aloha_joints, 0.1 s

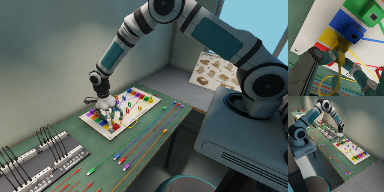R joints -10 56 87 -3 45 125, 609 92 821, -12 -6 -99, -38 -92 10, 40, tips 0 -7 144, 112 -36 129, 6 18 147, -34 46 147, -111 -36 129. Torso joints 735. Base. Camera 162 532 1367, 41 -74 -54, -85 -52 7
[-0.180, 0.973, 1.520, -0.050, 0.780, 2.190, 0.25, 0.000, -0.007, 0.144, 0.112, -0.036, 0.129, 0.006, 0.018, 0.147, -0.034, 0.046, 0.147, -0.111, -0.036, 0.129, 0.735, 0.000, 0.000, 0.000]

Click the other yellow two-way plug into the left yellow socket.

[-0.177, 0.983, 1.516, -0.047, 0.775, 2.185, 0.16, 0.000, 0.004, 0.138, 0.112, -0.036, 0.129, 0.001, -0.002, 0.137, -0.034, 0.046, 0.146, -0.112, -0.037, 0.129, 0.735, 0.000, 0.000, 0.000]
